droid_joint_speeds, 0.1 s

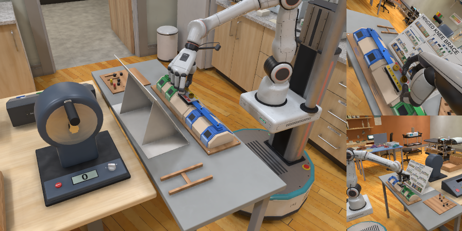R joints 20 -1 117 26 55 -91, 556 -55 96, 0 0 -100, 84 54 0, 13, tips 15 41 154, 35 88 157, 9 63 99, -14 59 88, -30 58 79. Torso joints 321. Base. Camera 1108 1013 825, -34 -73 -59, -91 41 2

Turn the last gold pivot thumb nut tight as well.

[0.00, 0.00, 0.00, 0.00, 0.00, 0.00, 0.96, 0.010, 0.014, 0.000, -0.009, -0.013, -0.010, 0.000, 0.000, 0.000, 0.000, 0.000, 0.000, 0.000, 0.000, 0.000, 0.000, 0.000, 0.000, 0.00]
